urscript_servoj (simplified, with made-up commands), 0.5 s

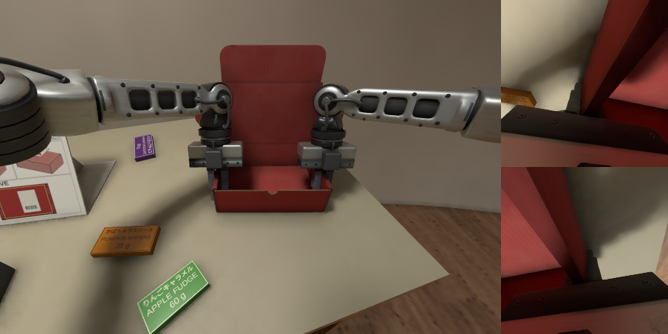R joints 93 48 -101 96 -71 93 -125, 393 -225 20, -36 6 -93, -15 -99 0, 10. L joints 98 2 -113 63 -55 91 -135, 429 7 24, -40 6 -92, -16 -99 0, 13. Torso joints 277. Base. Head -10 42. Camera 118 -13 378, 74 -13 -66, -17 -99 0
right: servoj([1.6186, 0.8448, -1.7634, 1.6682, -1.2428, 1.6269, -2.1860])
right: rq_move(232)
left: servoj([1.7124, 0.0407, -1.9667, 1.1033, -0.9526, 1.5817, -2.3494])
left: rq_move(224)
set_torso([0.277])
set_base([0.000, 0.000, 0.0000])
set_head([-0.1700, 0.7310])

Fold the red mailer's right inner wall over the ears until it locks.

right: servoj([1.5664, 0.8126, -1.7865, 1.5933, -1.2159, 1.6328, -2.2257])
right: rq_move(223)
left: servoj([1.6816, 0.0165, -1.9742, 1.0429, -0.9377, 1.6201, -2.3767])
set_torso([0.275])
set_base([0.000, 0.000, 0.0003])
